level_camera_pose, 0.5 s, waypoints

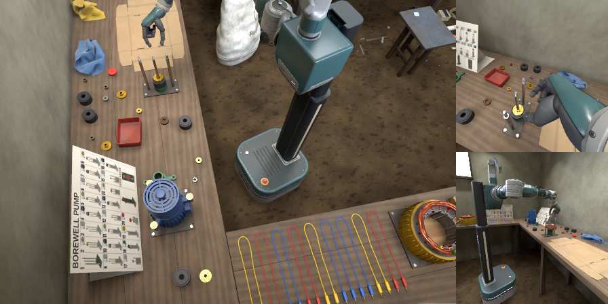R -280 994 983, 11 86 -49, -98 0 -22, 21, tips 15 22 124, 15 71 125, 6 43 74, -10 41 66, -21 39 59. Base. Camera 2036, 2 90 43, 100 -3 0
R430748496511586451402500478021t500500500i500500500m500500500r500500500l500500500 B500500500

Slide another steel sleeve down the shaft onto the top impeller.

R432740471512586451403501477012t500505500i500494499r500499500l501501500
